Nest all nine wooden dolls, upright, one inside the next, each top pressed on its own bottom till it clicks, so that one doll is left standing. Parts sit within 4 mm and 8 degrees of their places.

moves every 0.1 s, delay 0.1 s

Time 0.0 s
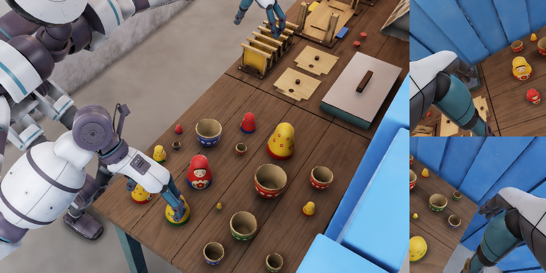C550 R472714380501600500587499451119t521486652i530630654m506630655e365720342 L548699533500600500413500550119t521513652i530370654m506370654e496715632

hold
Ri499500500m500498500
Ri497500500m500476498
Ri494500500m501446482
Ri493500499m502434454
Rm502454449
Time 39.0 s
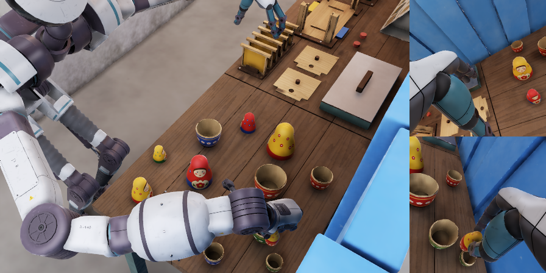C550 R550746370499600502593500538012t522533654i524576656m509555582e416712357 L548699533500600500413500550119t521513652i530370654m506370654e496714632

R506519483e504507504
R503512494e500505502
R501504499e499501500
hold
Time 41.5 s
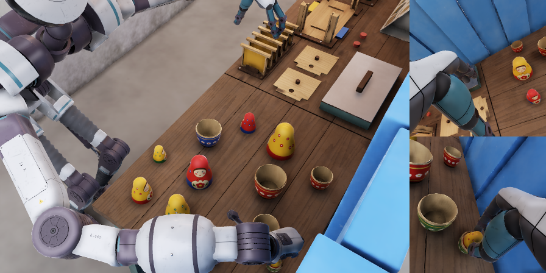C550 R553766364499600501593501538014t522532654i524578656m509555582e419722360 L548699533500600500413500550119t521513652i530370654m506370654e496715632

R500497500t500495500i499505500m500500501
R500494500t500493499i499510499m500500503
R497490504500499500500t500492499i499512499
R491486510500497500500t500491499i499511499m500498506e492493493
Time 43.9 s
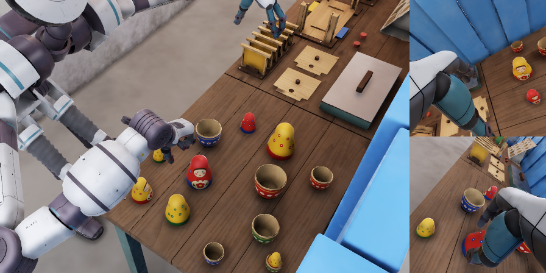C550 R481749445500600500565500576032t522521653i522594655m509554593e388721346 L548698533500600500413500550119t521513652i530370654m506370654e496714632

R466517539501493501500
R470518534500493501500
R478518525500495500500
R487516516501496500500e501508502
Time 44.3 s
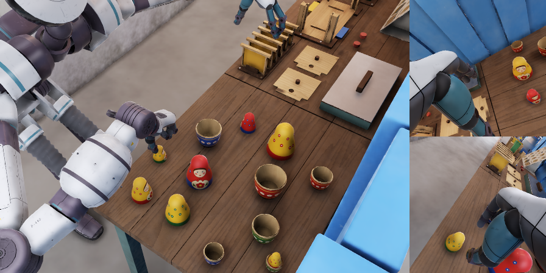C550 R468757460499600500557501582032t522521653i522594655m509554593e389726348 L548699533500600500413500550119t521513652i530370654m506370654e496714632

R494510507
hold
hold
R500500500
R499502500t500501500i500497500
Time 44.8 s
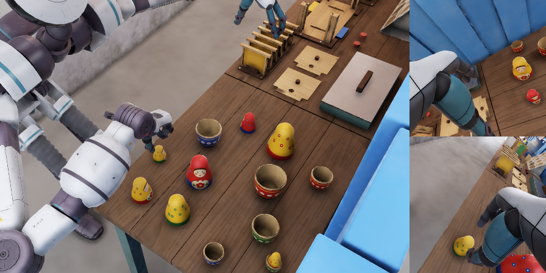C550 R465760463499600501555500583032t522521653i522594655m509554593e389729349 L548698533500600500413500550119t521513652i530370654m506370654e496715631

R499513500t499505500i500494500
R498524500
R499529500t500504500i501494500
R499525500t500504500i501494500
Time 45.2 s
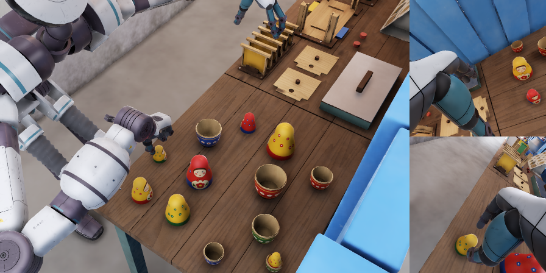C550 R465765463499600501555500583027t521525653i522589655m509554593e387731349 L548699534500600500413500550119t521513652i530370654m506370654e496715632

R500515500t500504500i500494500
Rt500504500i500494500
Rt500504500i501494500
Rt500504500i501494500
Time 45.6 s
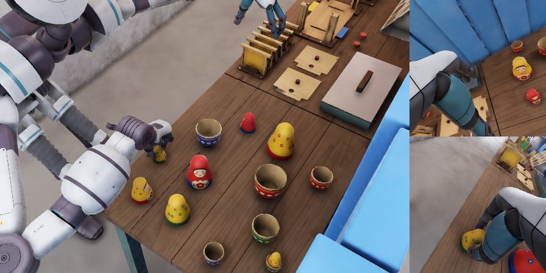C550 R465772463499600501555500583019t521529653i523582655m509554593e385735350 L548698533500600500413500550119t521513652i530370654m506370654e496715631

Rt500502499i500497499
Rt500505499i500495498m500500497
Rm500499496
Rt501507499i501494499
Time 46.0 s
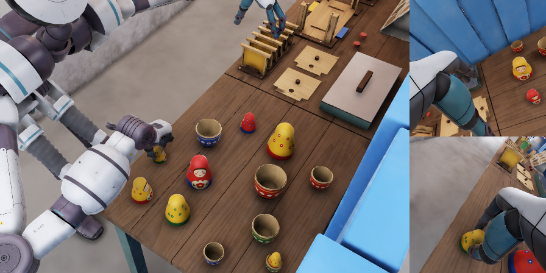C550 R465772463499600501555500583017t521530653i523580655m509554592e385735350 L548699533500600500413500550119t521513652i530370654m506370654e496715631

Rm500500496
hold
Rt500506499m500500496
hold
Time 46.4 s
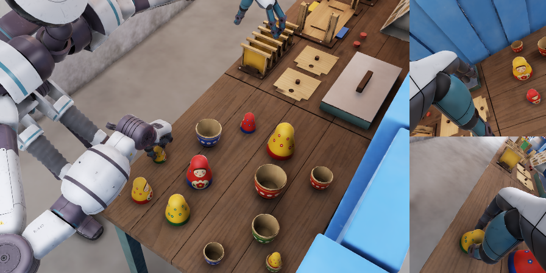C550 R465772463499600501555500583016t522530653i523580655m509554587e385735350 L548699533500600500413500550119t521513652i530370654m506370654e496715631

R500499500m500501497
R500490500500502500500
R502480498500504500500
R508469488500507499500
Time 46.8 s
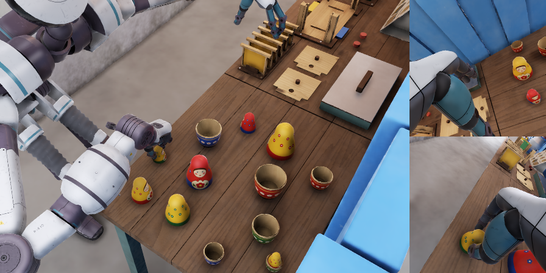C550 R465770463499600501556500583017t521530653i523580655m509555583e386734350 L548699533500600500413500550119t521513652i530370654m506370654e496715631

R515463476500509500500e497475492
R521464466500510500500e493473491
R525470461500510500500
R527476458500510500500
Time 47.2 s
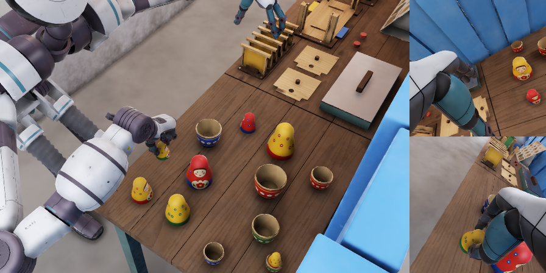C550 R470756454500600501565499576017t521530653i523580655m509555583e385726347 L548698534500600500413500550119t521513652i530370654m506370654e496714632

R528478456500510500500
R528480456500509500500
R528481457500509500500e496486496
R529483456499510500500
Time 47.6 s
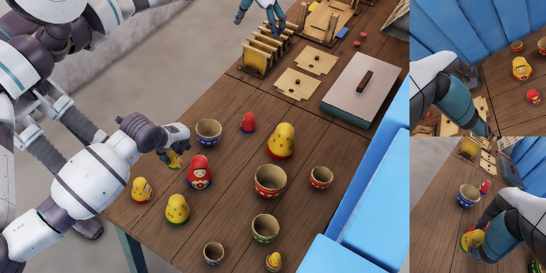C550 R482747437500600501575499566017t521530653i523580655m509555583e381720345 L548699533500600500413500550119t521513652i530370654m506370654e496714632

R530485456499510500500
R532488457499510499500
R534490457499510499500
R535493458499510500500e511493501
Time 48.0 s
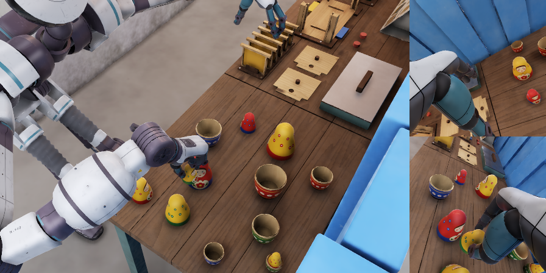C550 R494741419500600501584500555017t521530653i523580655m509555583e381716344 L548698533500600500413500550119t521513652i530370654m506370654e496715632

R536494458499510500500e512492501
R538497460499510499500e515496503
R539500461499510499500e517499504
R540503462500510499500e519499505
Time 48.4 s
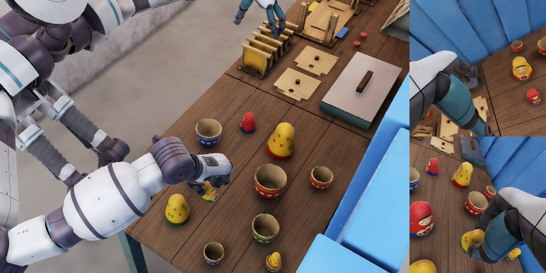C550 R509738401499600501591500542017t521530653i523580655m509555583e387714345 L548698533500600500413500550119t521513652i530370654m506370654e496715632

R540505462499510499500
R541508463499510499500
R542510465499510499500
R542510466499510499500
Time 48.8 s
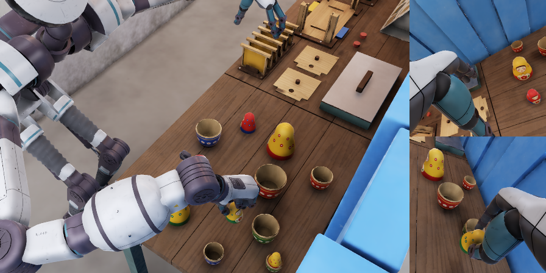C550 R526740385499600502596500529017t521530653i523580655m509555583e396714347 L548698533500600500413500550119t521513652i530370654m506370654e496715632

R542510466499510499500e528497511
R540510467498510499500
R536510470498509499500
R528510478499507499500
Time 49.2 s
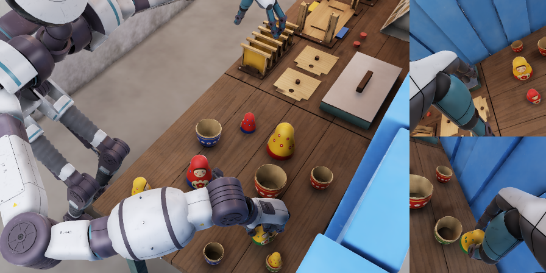C550 R543744371499600502599500516017t521530653i523580655m509555583e408713352 L548698533500600500413500550119t521513652i530370654m506370654e496714632

R520508485499505499500
R510504492
hold
R500500501
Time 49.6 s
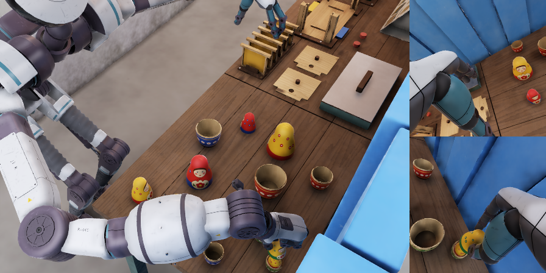C550 R552747364499600502600500508017t521530653i523580655m509555583e415714356 L548699533500600500413500550119t521513652i530370654m506370654e496715632

R500501501499500499500
Rt502506499
hold
R500502500t502508499i501493498
